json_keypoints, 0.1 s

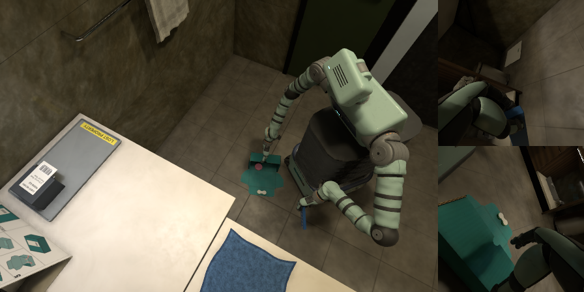R 385 -227 183, 11 -25 -96, 47 87 -17, 81, tips 13 -11 103, 18 88 105, 4 90 105. L 408 232 424, 3 17 -98, -98 18 0, 9, tips 12 -27 104, 17 -49 105, 3 -50 105. Base. Camera 920 442 1757, -15 -47 -87, -94 35 -2
{"right": {"points": [372.5, -197.3, 298.5, 362.0, -270.5, 191.4, 408.8, -183.1, 174.4], "thumb": [12.7, -10.8, 103.1], "index": [18.0, 87.8, 104.7], "middle": [3.6, 89.7, 105.0]}, "left": {"points": [404.3, 211.4, 542.4, 393.5, 234.6, 424.3, 422.5, 229.4, 424.3], "thumb": [12.2, -27.2, 104.3], "index": [17.1, -48.9, 105.4], "middle": [2.6, -49.5, 105.0]}, "base": [0.0, 0.0, 0.000]}

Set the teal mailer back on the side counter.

{"right": {"points": [372.8, -197.1, 278.4, 362.3, -270.4, 171.5, 409.1, -183.1, 154.3], "thumb": [12.7, -10.9, 103.0], "index": [18.0, 89.2, 103.7], "middle": [3.6, 90.0, 104.7]}, "left": {"points": [404.2, 211.4, 542.6, 398.1, 233.8, 424.5, 417.7, 230.3, 424.5], "thumb": [13.8, -48.1, 96.4], "index": [16.6, -34.8, 99.4], "middle": [3.3, -42.6, 101.6]}}
